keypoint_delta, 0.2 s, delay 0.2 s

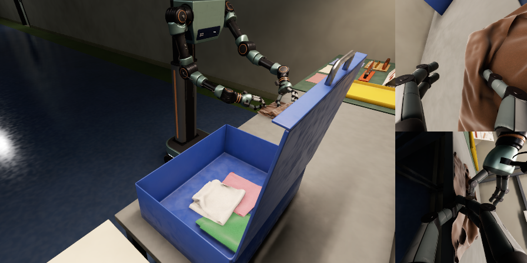R 404 618 1280, 96 26 -1, 25 -94 -23, 0, tips 0 -6 146, 12 -3 145, -12 2 147. L 519 584 1225, -8 50 -86, -51 72 47, 84, tips 0 51 145, 12 -50 147, -12 -50 147. Base. Camera 1458, 0 54 84, 100 0 0

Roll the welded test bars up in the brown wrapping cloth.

R500499500t500512494i500494497m500489495 L500499500503497498498503502t500498500i500500500m500500500
